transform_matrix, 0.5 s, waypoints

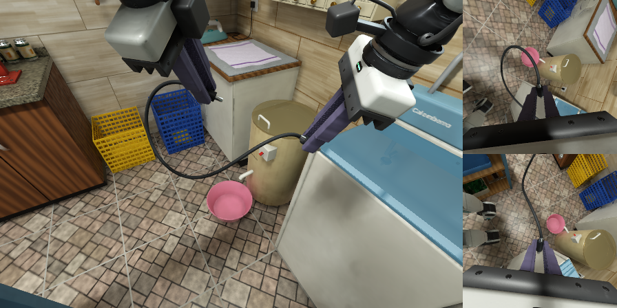R 430 -183 277, 25 21 -95, 94 -28 19, 17. L 478 10 364, 44 -23 -87, 78 -38 50, 17. Base. Head -5 44. Camera 152 -7 525, 72 -6 -70, -9 -100 0
right matrix: 0.223 0.942 0.250 0.430 0.939 -0.277 0.205 -0.183 0.263 0.189 -0.946 0.277; gripper: 0.017
left matrix: 0.446 0.781 0.438 0.478 0.895 -0.380 -0.233 0.010 -0.015 0.496 -0.868 0.364; gripper: 0.017
base: 0.000 0.000 0.000
head: -0.087 0.769

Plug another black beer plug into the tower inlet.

right matrix: 0.223 0.942 0.252 0.429 0.938 -0.277 0.206 -0.184 0.264 0.191 -0.945 0.277; gripper: 0.000
left matrix: 0.445 0.780 0.439 0.477 0.895 -0.381 -0.231 0.009 -0.013 0.496 -0.868 0.364; gripper: 0.000
base: 0.068 0.003 0.096
head: -0.085 0.769
